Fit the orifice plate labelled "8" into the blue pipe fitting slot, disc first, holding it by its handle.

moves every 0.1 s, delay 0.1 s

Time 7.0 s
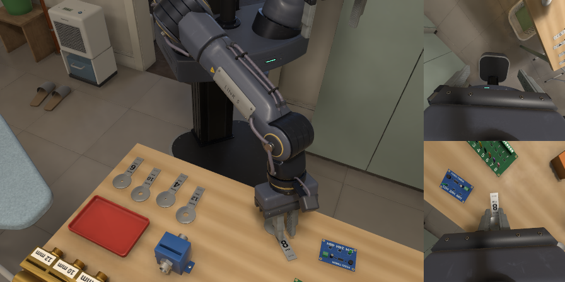C545 R538664343508597476406500467009e488580415 L565596426500600500406500465110e586526501

hold
hold
hold
R500499501500500500536
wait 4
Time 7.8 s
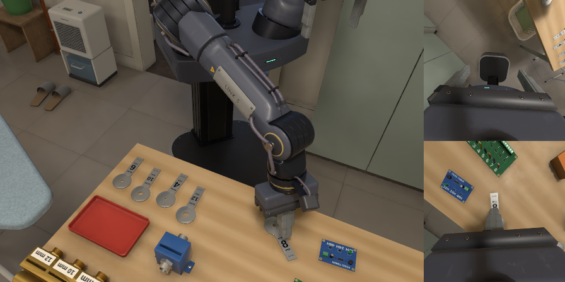C545 R538663343508597476406500467003e488580415 L565596426500600500406500465110e586526501

hold
hold
hold
R500502501
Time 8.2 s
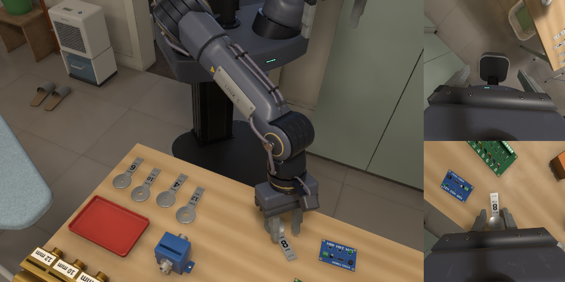C545 R538663343508597476406500467036e488580415 L565596426500600500406500465110e586526501

R499508500
R499512499
R499512499499500500500
R500510500
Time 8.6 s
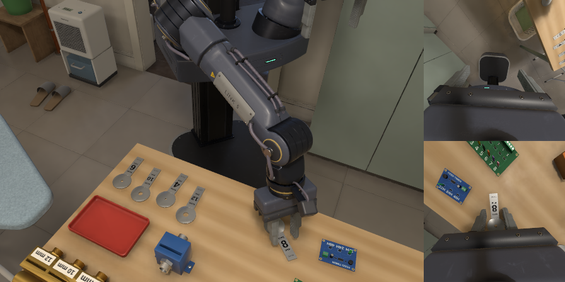C545 R538667342508597476406500467036e488582415 L565596426500600500406500465110e586526501

R500507501
R500503501
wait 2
R500502501500500500464
hold
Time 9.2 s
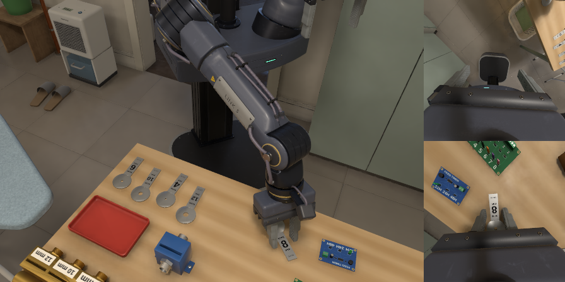C545 R538670342509596475406500467036e488583414 L565596426500600500406500465110e586526501

hold
hold
hold
hold
hold
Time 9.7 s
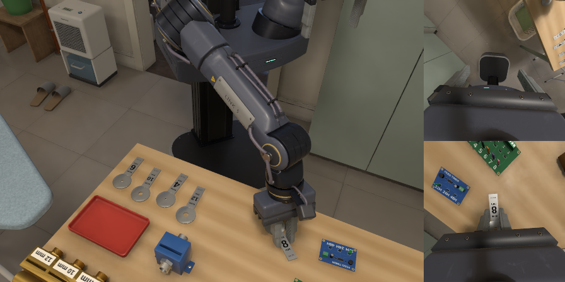C545 R538670342509596475406500467020e488583414 L565596426500600500406500465110e586526501

hold
R499501501
R499498501
R499495501
R500490501
R501487502
R500487502
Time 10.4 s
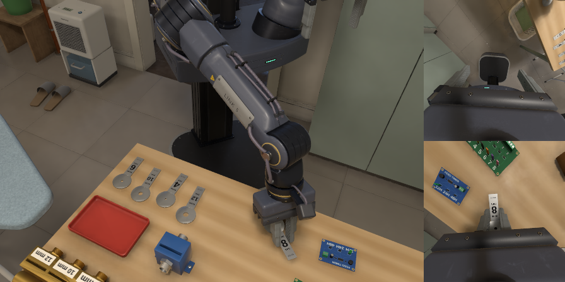C545 R537668342509597475406500467019e488582415 L565596426500600500406500465110e586526501

R500490501
R500491501
R500494501
hold
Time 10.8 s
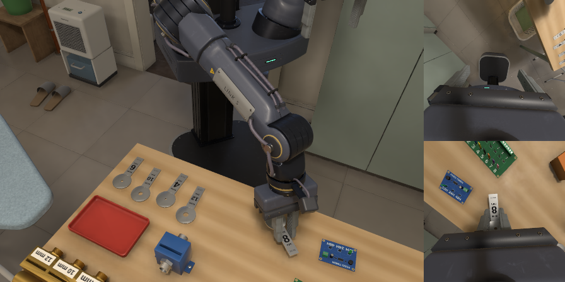C545 R537664342509596475406500467019e488580415 L565596426500600500406500465110e586526501

hold
hold
R491498506500503500500
R482498511500506500500
R472497516500510500500
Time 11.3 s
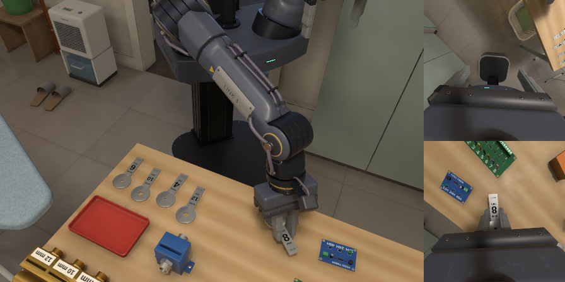C545 R536663343508597475405500469019e487579415 L565596426500600500406500465110e586526501

R467498520500513500500
R463498522500516500500
R465499521501518500500
R469500518501519500500
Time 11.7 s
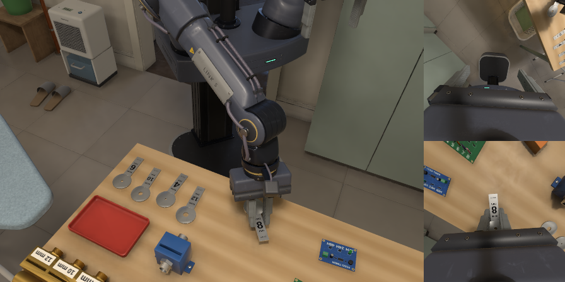C545 R523663350504596473401500486019e478567419 L565596426500600500406500465110e586526501

R472502516501520501500
R479503513500519501500
R484504511500518500500
R489505507500516500500
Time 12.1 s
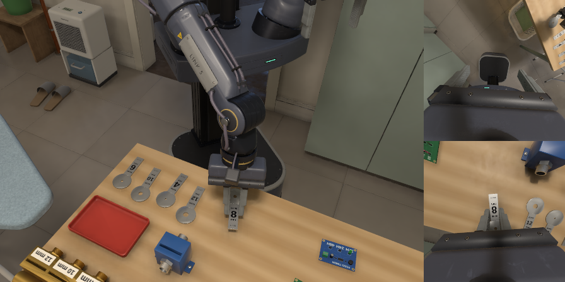C545 R512664357496597474401500515019e476561423 L565596426500600500406500465110e586526501

R493506505500512500500
R496508504500507501500
R497509503
R499507502500500500500
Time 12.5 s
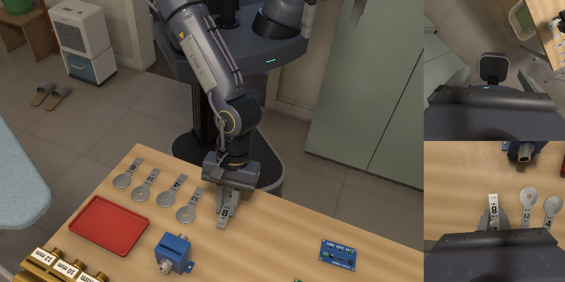C545 R508667359491597475405500533019e478560423 L565596426500600500406500465110e586526501

R499504501500500500521
R500502501
hold
hold
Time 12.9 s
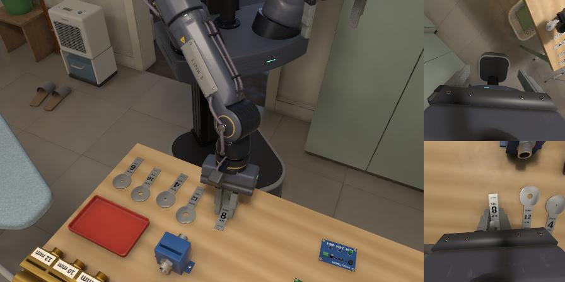C545 R508670359491597475406500533019e478561422 L565596426500600500406500465110e586526501

hold
hold
R501499501501500499506
R501497502504500498500
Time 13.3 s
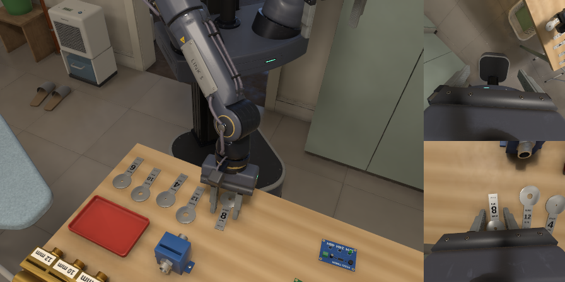C545 R507670360491597475406500533040e478561422 L565596426500600500406500465110e586526501

R500494502508500497500
R500492502514500496500
R500491502519500494500
R500491501522500493500
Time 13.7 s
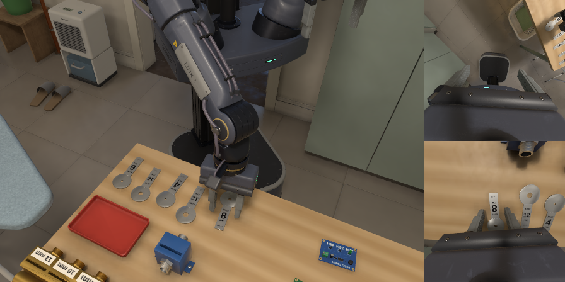C545 R508668360495599487406500533046e474565421 L565596426500600500406500465110e586526501

R500492500522500493500
R500493500519500494500
R499495500514500495500
R500496501508500497500
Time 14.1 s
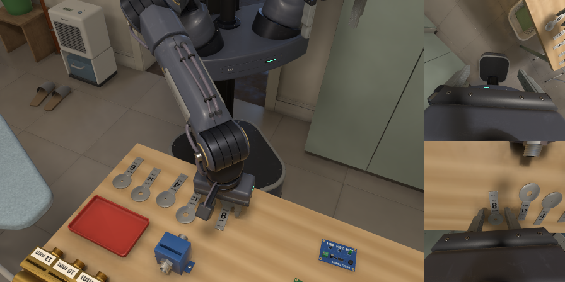C545 R508664359506598520406500533046e473580415 L565596426500600500406500465110e586526501

R500498501503500499500
hold
hold
R500504501500500500496
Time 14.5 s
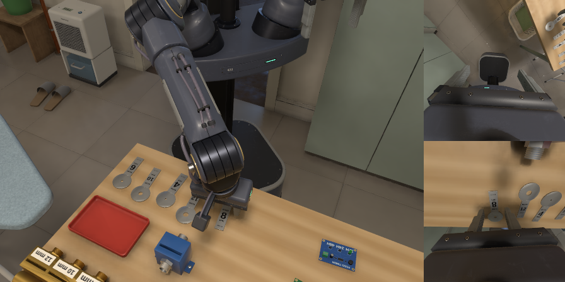C545 R508664359509597524406500533046e474582414 L565596426500600500406500465110e586526501

R500509502500500500492
R500512502
R500511502
R500509501
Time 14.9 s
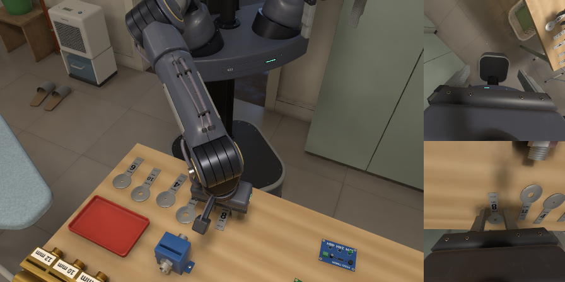C545 R508667360509597525406500533038e474584414 L565596426500600500406500465110e586526501

R500505501
R500502501
R500501501500500501462
hold
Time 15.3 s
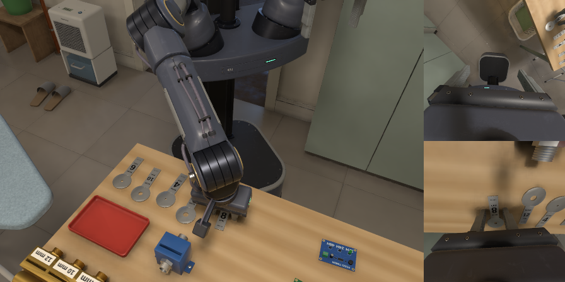C545 R508670360509597524406500533038e474585413 L565596426500600500406500465110e586526501

hold
hold
hold
hold
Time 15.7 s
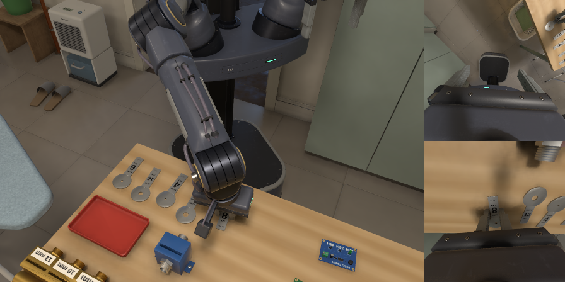C545 R508670359508597525405499533020e475586413 L565596426500600500406500465110e586526501

R499501502
R499498502500500500500
R499495502
R500486501
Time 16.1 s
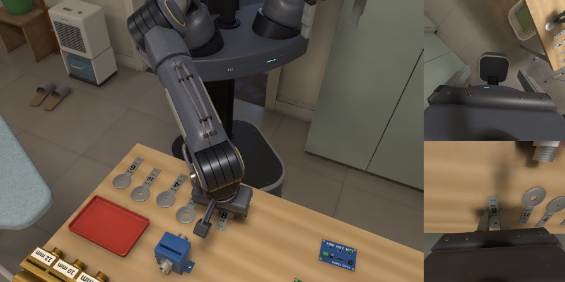C545 R508670360508597525406500533019e474585413 L565596426500600500406500465110e586526501

R501479501
R501476501
R500478502
R500482501
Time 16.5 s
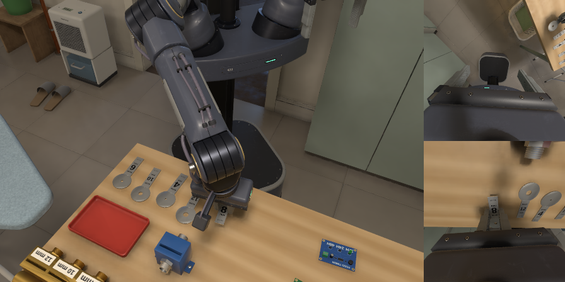C545 R508663360508597524406500533019e474581414 L565596426500600500406500465110e586526501

R501489502
R501494501
hold
hold
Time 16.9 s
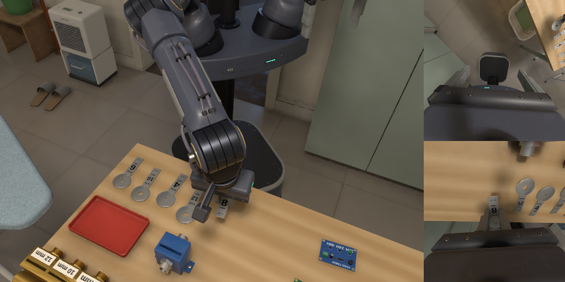C545 R508658360508597525406500533019e474579415 L565596426500600500406500465110e586526501

hold
R497494499494501502500
R494489495487501505500
R491483489479502508500
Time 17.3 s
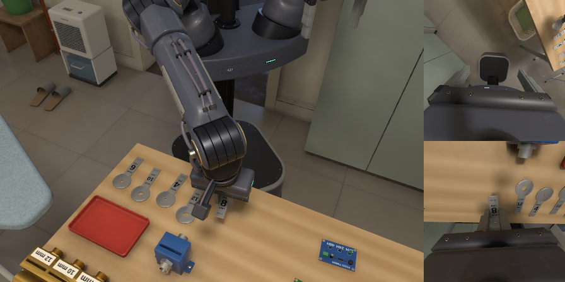C545 R507657359506598519406499533019e473577416 L565596426500600500406500465110e586526501

R488480485475502510500
R484479482473502511500
R482480481473502511500
R481481479472502511500
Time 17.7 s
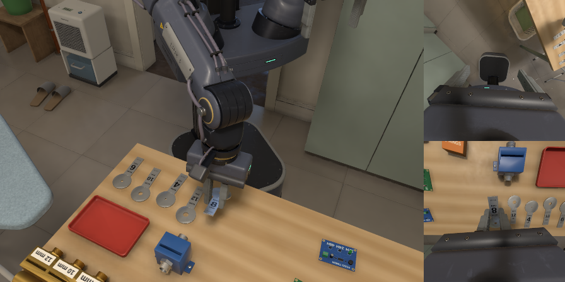C545 R501649352491598484407498537019e472560423 L565596426500600500406500465110e586526501

R480481479472502511500
R480483479473502511500
R479484479473502512500e525489510
R480486480473502512500e532495507
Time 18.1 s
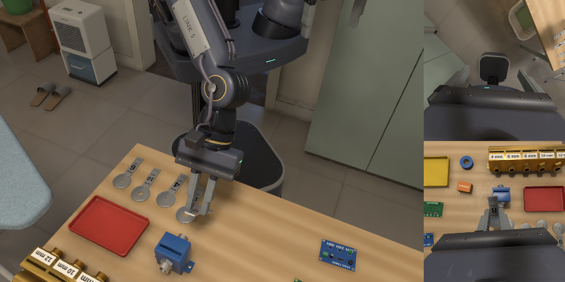C545 R492642343475582448409497540019e477550431 L565596426500600500406500465110e586526501

R481488481472502511500e538502503
R483490483472502511500e538510498
R485491486473502511500e532518493
R490493489476502510500
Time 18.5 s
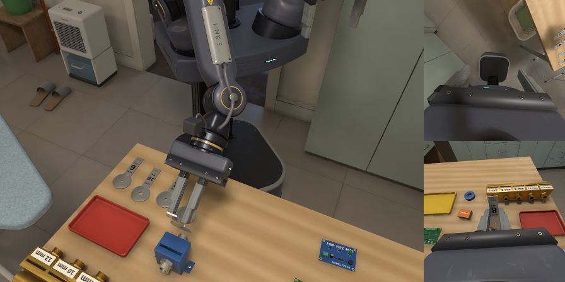C545 R484638335462551423410498544019e491549432 L565596426500600500406500465110e586526501

R493496492480502508500
R496499495487501505500
R496503497493500502500
hold
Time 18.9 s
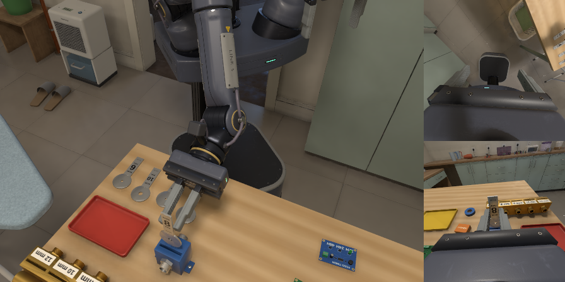C545 R481637332456527414411500546019e499557428 L565596426500600500406500465110e586526501

hold
hold
hold
R500501501500501501500
R500504502
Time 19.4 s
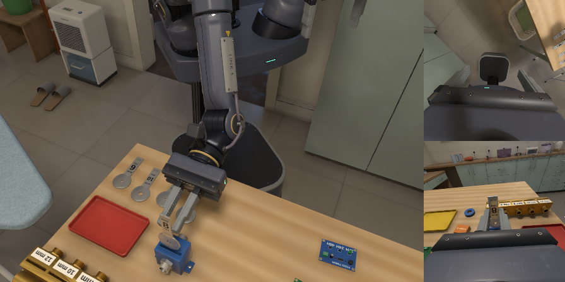C545 R481638331456526414411500546019e499559427 L565596426500600500406500465110e586526501

R500505502
R500504501
R500503501
R500504501
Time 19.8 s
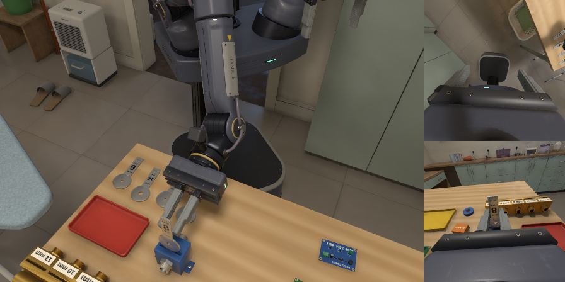C545 R481640332455525414411499546019e500561427 L565596426500600500406500465110e586526501

R500504501
R500503501
R501501501
hold
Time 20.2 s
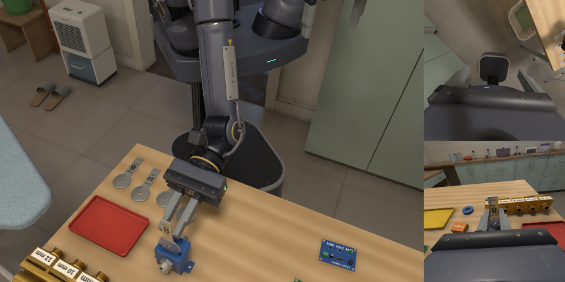C545 R481642332455525414411499546019e500562426 L565596426500600500406500465110e586526501

hold
hold
R500505502
R500511502
R500515501
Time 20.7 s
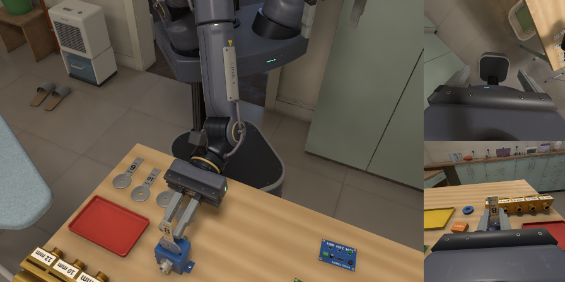C545 R481643332455525414411500546019e501563425 L565596426500600500406500465110e586526501

R500515501
R499515501
R500512502
R500508502
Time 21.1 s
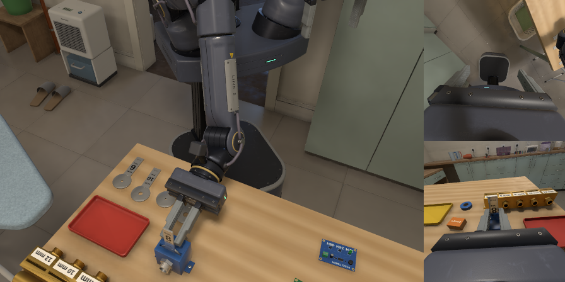C545 R481650331455525414411499546019e502568423 L565596426500600500406500465110e586526501

R500506502
R500504502
R500502502
hold
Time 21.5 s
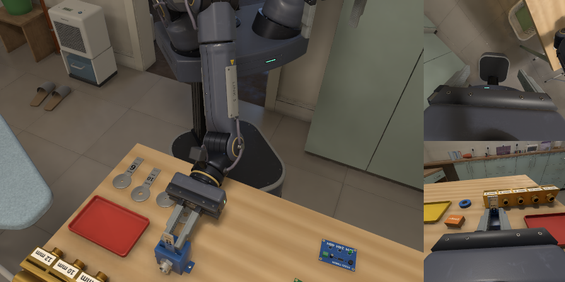C545 R481652331455525414411500546019e502570422 L565596426500600500406500465110e586526501

hold
hold
R500501502501500500531
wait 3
R500500501500500500500
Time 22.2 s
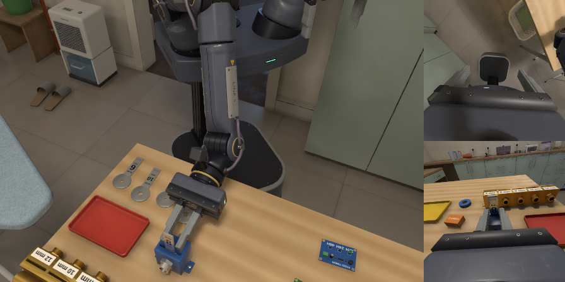C545 R481653332455525414411499546030e502571422 L565596426500600500406500465110e586526501

R500498501
hold
hold
R500498502
R503495507
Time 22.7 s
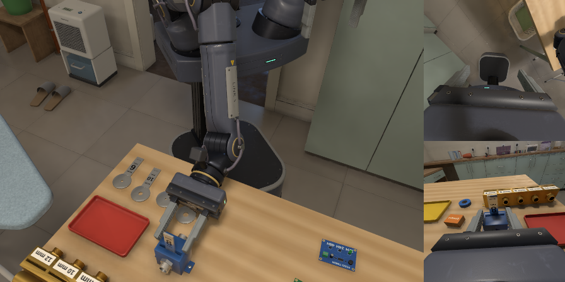C545 R481653332455525414411499546050e502571422 L565596426500600500406500465110e586526501

R506491513
R509484518
R509479521
R509474520
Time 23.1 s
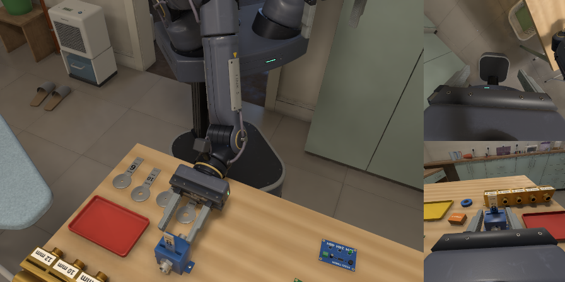C545 R483649336455525414411499546050e504566425 L565596426500600500406500465110e586526501

R508472516
R506475512
R504480509
R502484506
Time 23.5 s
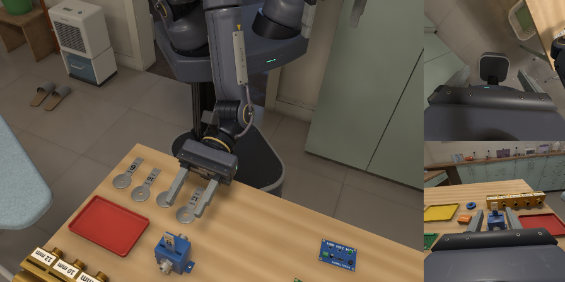C545 R487639343455525414411499546050e504556431 L565596426500600500406500465110e586526501

R501488504
hold
hold
R500499501
